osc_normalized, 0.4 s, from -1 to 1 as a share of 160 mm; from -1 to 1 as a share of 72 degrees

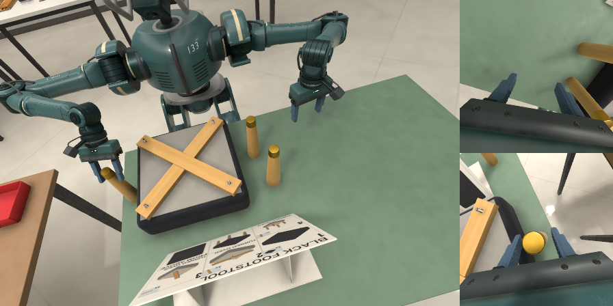R 392 -298 163, 50 -9 -86, -19 -98 0, 56. L 358 359 192, 0 0 -100, 17 -99 0, 75. Base. Camera 834 88 752, -58 0 -81, 21 97 -14

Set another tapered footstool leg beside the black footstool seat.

[-0.008, 0.000, 0.026, 0.000, 0.000, 0.000, -0.19, 0.000, 0.000, 0.000, 0.000, 0.000, 0.000, -0.36, 0.000, 0.000, 0.000]
